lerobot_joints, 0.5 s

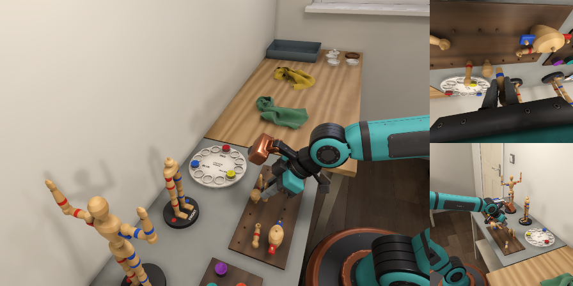R joints -10 -30 138 9 35 -14, 461 92 105, 56 19 -81, -32 95 1, 15. Camera 324 562 679, 41 -66 -63, -88 -48 -7
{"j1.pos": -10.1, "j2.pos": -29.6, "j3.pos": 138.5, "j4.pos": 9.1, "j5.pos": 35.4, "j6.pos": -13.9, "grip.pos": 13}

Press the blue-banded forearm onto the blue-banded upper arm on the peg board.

{"j1.pos": 4.8, "j2.pos": -33.1, "j3.pos": 142.3, "j4.pos": 7.7, "j5.pos": 35.3, "j6.pos": -12.1, "grip.pos": 0}
